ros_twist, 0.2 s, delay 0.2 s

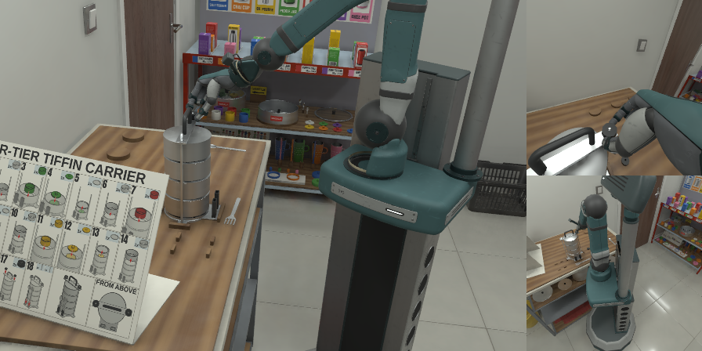R 234 -408 1146, 55 -19 -81, -33 -95 0, 12, tips 12 27 123, 16 64 125, 7 43 67. Base. Camera 1176 459 1620, -74 -51 -45, -59 80 6

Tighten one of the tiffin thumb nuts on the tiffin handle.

twist: {linear: {x: 0.004, y: -0.005, z: 0.001}, angular: {x: 0.27, y: 0.98, z: 0.80}}
gripper: {position: 0.018}
thumb: {thumb_x: 0.000, thumb_y: -0.001, thumb_z: -0.005}
index: {index_x: -0.002, index_y: 0.005, index_z: 0.000}
middle: {middle_x: 0.000, middle_y: 0.000, middle_z: 0.006}
cmd_vel: {linear: {x: 0.000, y: 0.000}, angular: {z: 0.00}}
